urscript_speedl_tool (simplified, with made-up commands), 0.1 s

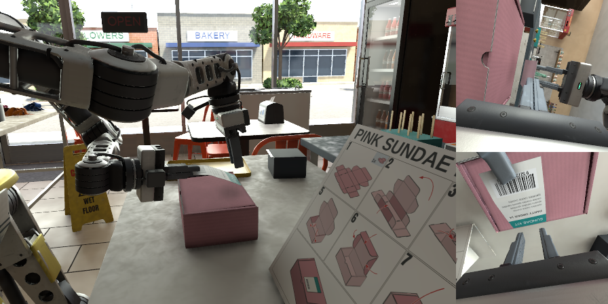R 16 204 699, 17 98 4, -21 0 98, 30. L -82 217 668, 89 10 45, 11 -99 2, 0. Base. Camera 357, 0 25 97, 100 2 0

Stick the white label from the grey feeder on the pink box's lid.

right: speedl(in_tool([0.009, -0.004, 0.038, 0.00, 0.00, 0.00]), a=5)
right: rq_move(186)
left: speedl(in_tool([0.006, -0.105, 0.005, 0.00, 0.00, 0.00]), a=5)
left: rq_move(255)
set_base([0.000, 0.000, 0.00])
